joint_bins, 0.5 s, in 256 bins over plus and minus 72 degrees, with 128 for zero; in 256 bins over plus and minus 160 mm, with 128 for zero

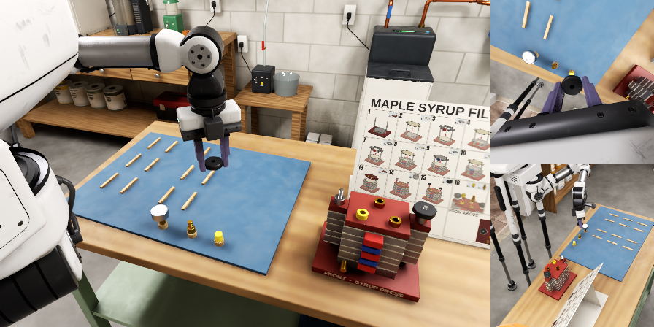R joints -60 109 77 127 67 90 -109, 600 -46 201, 0 1 -100, 65 -76 -1, 37. Torso joints 652. Base. Camera 130 -317 567, 76 32 -57, 37 -93 -3

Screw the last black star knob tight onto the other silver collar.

165 129 131 111 129 132 84 55 128 128 128 128
